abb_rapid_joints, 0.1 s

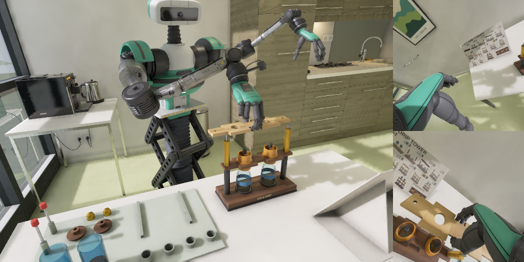R joints 73 24 -64 101 35 -106 78, 526 -55 1049, -1 0 -100, 94 -34 -1, 34, tips 14 23 124, 23 72 125, 6 72 125, -10 43 56, -22 42 51. L joints 88 98 -56 103 93 -81 6, 410 489 1205, -1 0 -100, -100 1 1, 96, tips 15 12 123, 21 -106 124, 4 -106 125, -13 -107 122, -28 -104 102. Torso joints 307. Base. Camera 952 -597 1309, -74 55 -38, 62 79 -5
T_ROB_R: MoveAbsJ [72.6,24.1,-63.6,101.5,35.5,-106.1,77.7], vmax, fine, tool0;
T_ROB_R: g_MoveTo 34.3;
T_ROB_R: Set_thumb [14.2,22.5,124.2];
T_ROB_R: Set_index [23.1,71.7,125.4];
T_ROB_R: Set_middle [6.0,72.1,125.2];
T_ROB_R: Set_ring [-10.4,43.2,55.7];
T_ROB_R: Set_little [-21.9,41.7,50.7];
T_ROB_L: MoveAbsJ [88.0,97.6,-56.0,103.0,93.4,-80.9,6.3], vmax, fine, tool0;
T_ROB_L: g_MoveTo 96.0;
T_ROB_L: Set_thumb [15.1,12.0,123.1];
T_ROB_L: Set_index [21.1,-105.7,124.2];
T_ROB_L: Set_middle [4.0,-106.2,125.3];
T_ROB_L: Set_ring [-12.5,-106.9,121.6];
T_ROB_L: Set_little [-28.1,-104.4,102.2];
Set_torso [307.1];
Set_base [0.0,0.0,0.0];

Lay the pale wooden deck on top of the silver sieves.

T_ROB_R: MoveAbsJ [74.4,17.2,-64.3,98.1,34.6,-109.1,79.6], vmax, fine, tool0;
T_ROB_R: g_MoveTo 19.7;
T_ROB_R: Set_thumb [16.2,47.5,117.2];
T_ROB_R: Set_index [21.8,57.8,122.2];
T_ROB_R: Set_middle [5.3,59.9,120.8];
T_ROB_R: Set_ring [-10.6,43.5,55.5];
T_ROB_R: Set_little [-21.5,41.7,50.7];
T_ROB_L: MoveAbsJ [88.0,97.6,-56.0,103.1,93.5,-80.9,6.4], vmax, fine, tool0;
